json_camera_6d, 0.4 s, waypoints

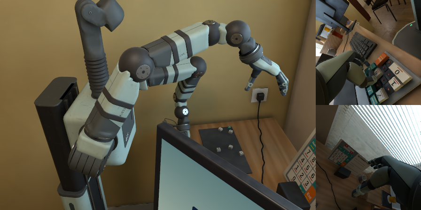R 318 -49 935, 5 83 56, 99 5 -16, 81, tips 13 -10 103, 18 89 104, 3 90 105, -11 90 102. L 120 234 1497, 7 82 56, -8 -56 83, 9, tips 14 -24 90, 15 -52 92, 6 -38 53, -8 -36 47. Base. Camera 1065, -6 -83 -56
{"right": {"position": [0.318, -0.049, 0.935], "rotation": [0.158, -0.560, 0.814, 0.986, 0.045, -0.160], "gripper": 0.081, "thumb": [0.013, -0.010, 0.103], "index": [0.018, 0.089, 0.104], "middle": [0.003, 0.090, 0.105], "ring": [-0.011, 0.090, 0.102]}, "left": {"position": [0.120, 0.234, 1.497], "rotation": [-0.995, 0.100, -0.029, -0.080, -0.557, 0.827], "gripper": 0.009, "thumb": [0.014, -0.024, 0.090], "index": [0.015, -0.052, 0.092], "middle": [0.006, -0.038, 0.053], "ring": [-0.008, -0.036, 0.047]}, "base": [0.000, 0.000, 0.000]}

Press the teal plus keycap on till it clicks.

{"right": {"position": [0.318, -0.049, 0.935], "rotation": [0.158, -0.559, 0.814, 0.986, 0.045, -0.160], "gripper": 0.081, "thumb": [0.013, -0.010, 0.103], "index": [0.018, 0.089, 0.104], "middle": [0.003, 0.090, 0.105], "ring": [-0.011, 0.090, 0.102]}, "left": {"position": [0.119, 0.232, 1.496], "rotation": [-0.995, 0.099, -0.029, -0.079, -0.556, 0.827], "gripper": 0.010, "thumb": [0.014, -0.023, 0.090], "index": [0.014, -0.055, 0.092], "middle": [0.006, -0.036, 0.059], "ring": [-0.008, -0.033, 0.052]}, "base": [0.000, 0.000, 0.000]}
